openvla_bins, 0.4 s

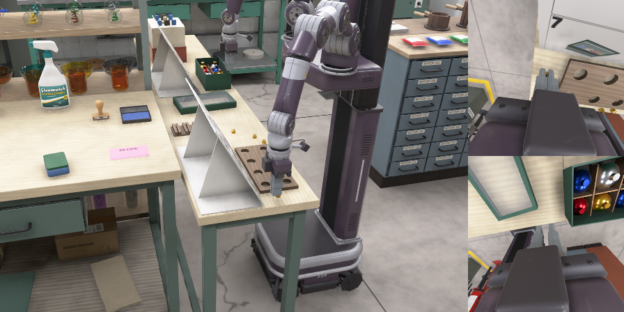R -22 -395 2143, -3 87 50, -27 -49 83, 13. L 127 104 1460, -2 87 49, -27 -48 84, 4. Base. Camera 841, 2 -87 -49

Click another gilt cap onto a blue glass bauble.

128 128 128 128 128 128 36 129 83 103 128 128 128 0 128 128 128
